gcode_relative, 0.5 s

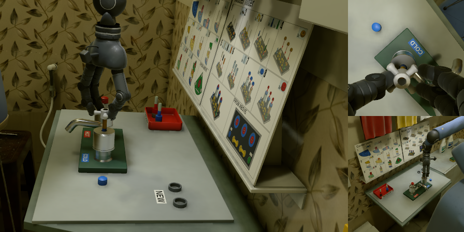R 543 -83 159, -1 0 -100, -88 47 0, 30, tips 0 -27 176, 15 26 178, -15 26 178. Camera 816 -1072 510, -9 94 -33, 99 13 10

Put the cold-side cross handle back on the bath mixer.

G91 G1 X-0.4 Y-0.9 Z-5.9 A0.0 B0.0 C0.0 S15.7
